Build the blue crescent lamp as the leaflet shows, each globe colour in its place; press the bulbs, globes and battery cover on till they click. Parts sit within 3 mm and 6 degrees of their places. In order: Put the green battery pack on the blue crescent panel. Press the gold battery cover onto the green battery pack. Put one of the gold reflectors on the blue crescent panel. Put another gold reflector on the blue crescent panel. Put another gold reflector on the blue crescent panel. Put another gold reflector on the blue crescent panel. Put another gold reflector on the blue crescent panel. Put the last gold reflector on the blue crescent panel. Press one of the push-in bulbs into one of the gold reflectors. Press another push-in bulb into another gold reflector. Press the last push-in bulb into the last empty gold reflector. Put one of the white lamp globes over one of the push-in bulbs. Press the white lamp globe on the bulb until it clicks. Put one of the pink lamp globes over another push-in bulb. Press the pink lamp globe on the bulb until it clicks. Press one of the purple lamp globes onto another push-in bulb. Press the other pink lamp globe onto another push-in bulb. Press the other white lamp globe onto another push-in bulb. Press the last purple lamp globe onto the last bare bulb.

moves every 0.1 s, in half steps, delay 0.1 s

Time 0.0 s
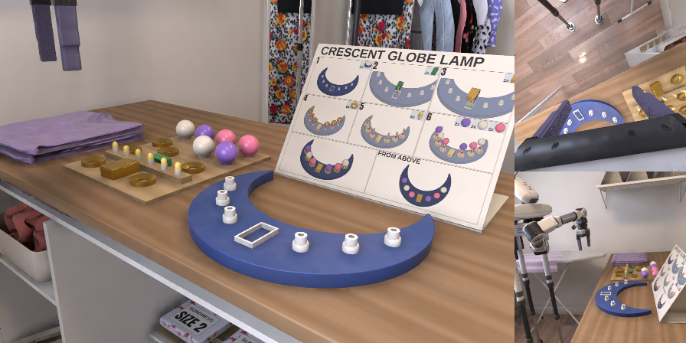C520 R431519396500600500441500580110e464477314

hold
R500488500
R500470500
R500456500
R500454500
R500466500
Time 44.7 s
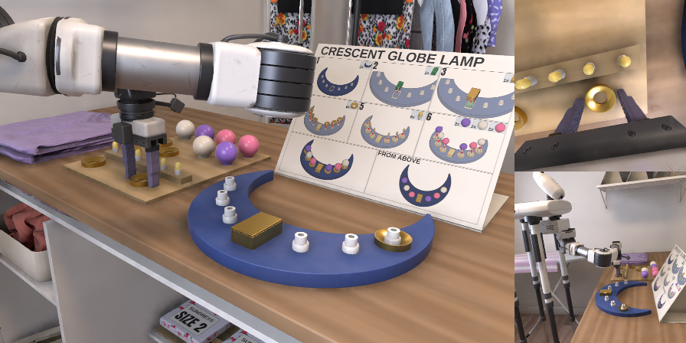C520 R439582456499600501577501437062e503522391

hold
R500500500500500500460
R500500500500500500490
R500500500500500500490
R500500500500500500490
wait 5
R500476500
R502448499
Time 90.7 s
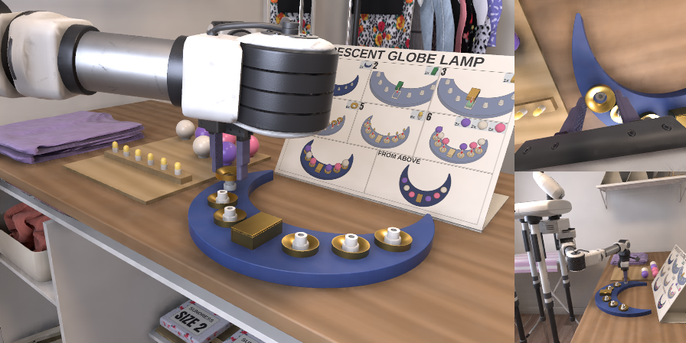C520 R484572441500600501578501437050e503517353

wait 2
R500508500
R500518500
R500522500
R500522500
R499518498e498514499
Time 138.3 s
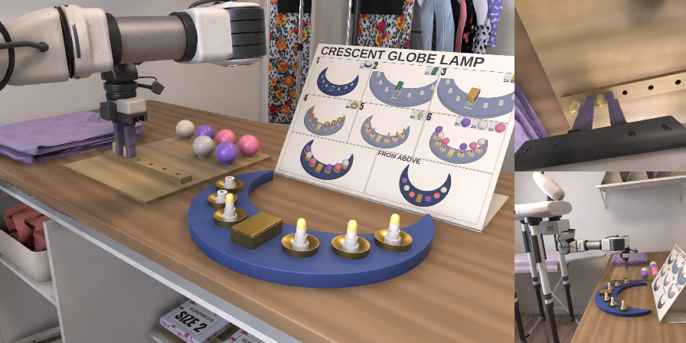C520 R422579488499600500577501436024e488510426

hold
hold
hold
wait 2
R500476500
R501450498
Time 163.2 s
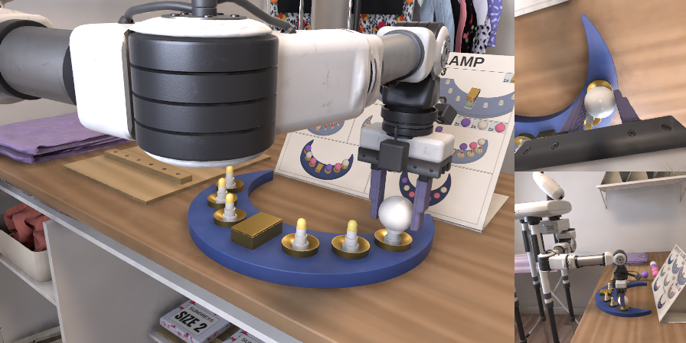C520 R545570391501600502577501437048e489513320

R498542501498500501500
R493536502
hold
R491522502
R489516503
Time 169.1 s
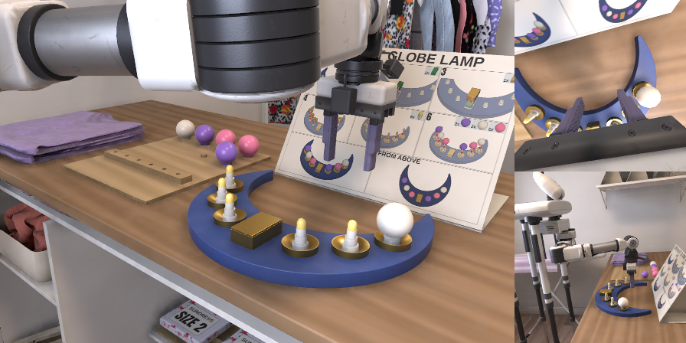C520 R531558420499600501577502437060e497505334

R450500600
R452500601e524502579
R451500603e521506582
R449502602
R450500600
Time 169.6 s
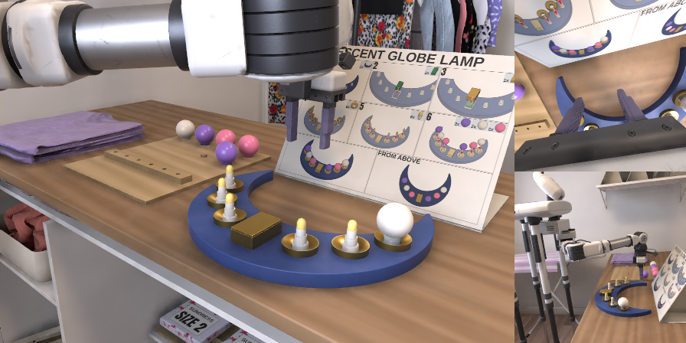C520 R517558447498600501577502436060e504505355

R450500600
R452500601501500498500
R452500601
R452500601
R450500600
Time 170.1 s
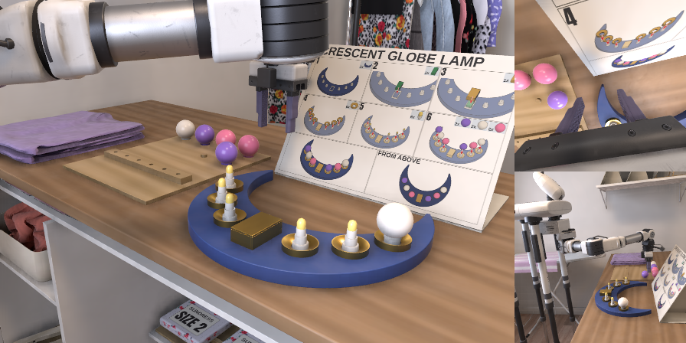C520 R504558474499600500577501436060e505504381

R453504597
R455508589
R463518577
R471526562
R481534538
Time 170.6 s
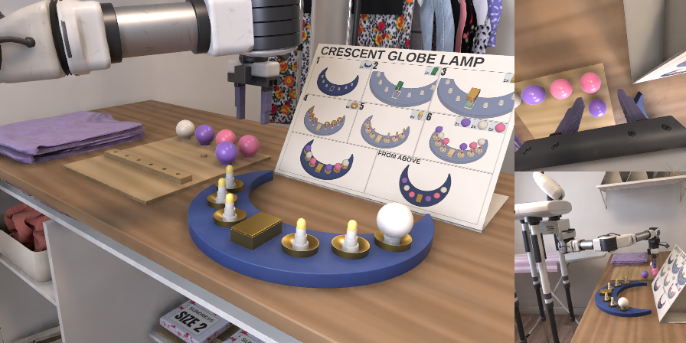C520 R492561497498600500577501436060e500504405

R491536516
R498528506
R499518502
R500508500
hold
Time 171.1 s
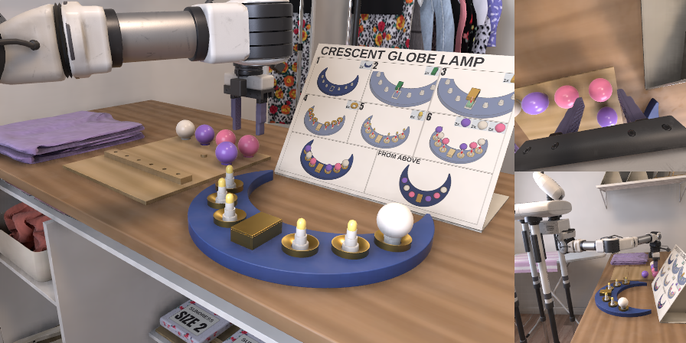C520 R490568501498600500577502436060e498508411

hold
hold
hold
R500516500
R500532500501498498500
R500542500
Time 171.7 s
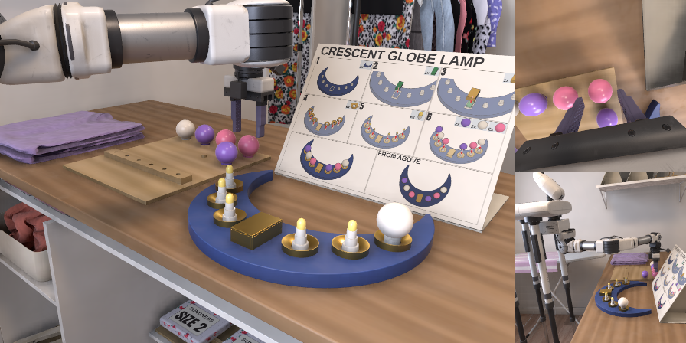C520 R490570501498600501577502436060e498509410

R500542500
R502534501
R501524498
R501514498
R500506500
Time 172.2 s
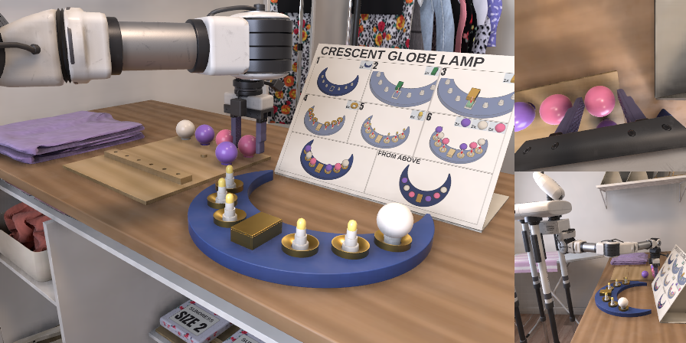C520 R490579501499600501578501437060e498513411

hold
R500500500500500500460
R500500500500500500460
R500500500500500500460
hold
R500500500500500500460
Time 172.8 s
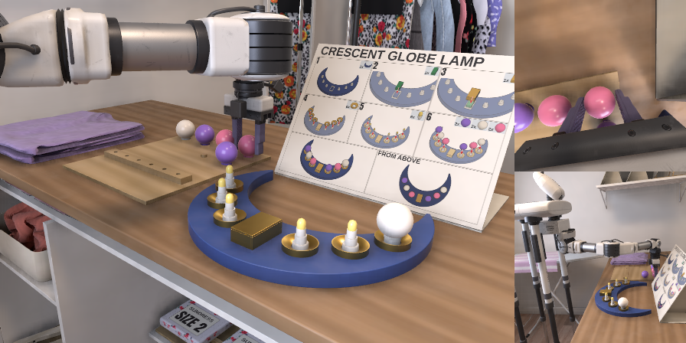C520 R490579501499600501578501437049e498514411

R500500500500500500490
R500500500500500500490
R500500500500500500490
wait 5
R500476500
R500448500
R503420490e504466493
R507408475
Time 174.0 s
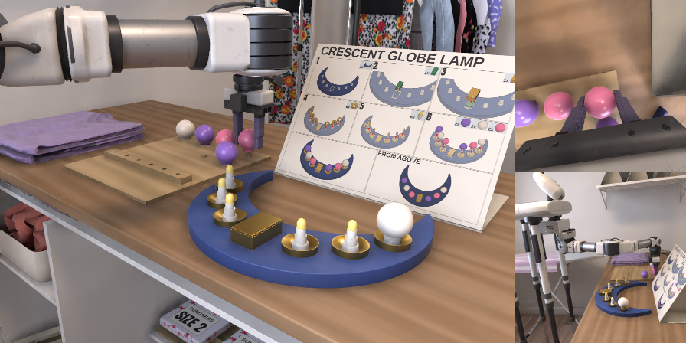C520 R490574501499600501578501437048e498511410

R516418448
R525438424
R531464407
R534482399
R535496395
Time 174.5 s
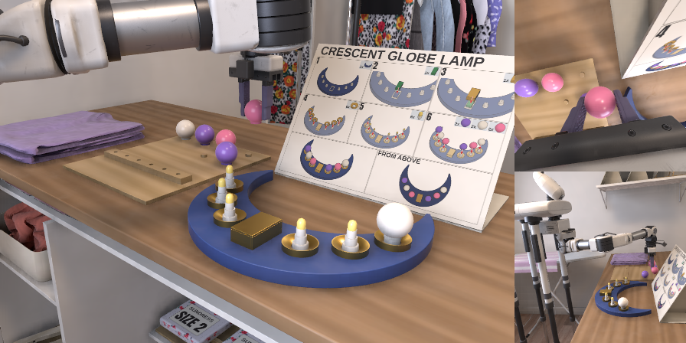C520 R496555485500600501578501437048e503502395

R535500395
R533502395e505508396
R533500395e499510396
R535500395
R535500395
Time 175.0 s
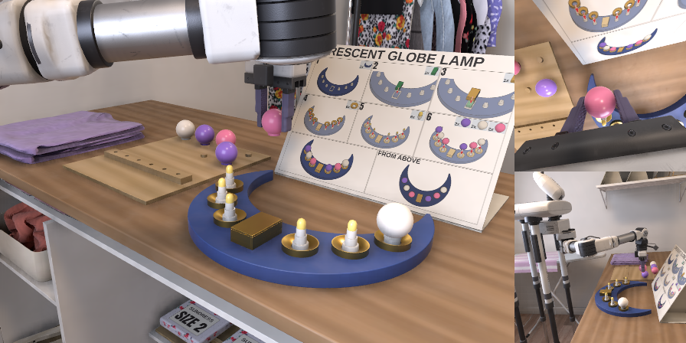C520 R505555457500600501578501437048e505503367

R535502395
R535502395
R535500395
R535500395499500502500
R535500395e461510415
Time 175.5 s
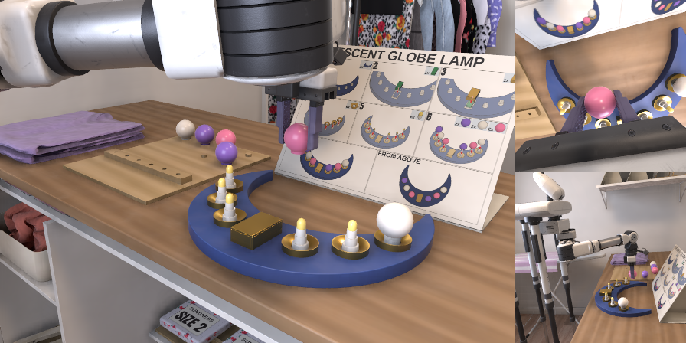C520 R514555429500600501578501437048e500504340

R535500395e459512423
R533500395e454510423
R533504395e453508429
R531512401e453508437
R528522410e456514447
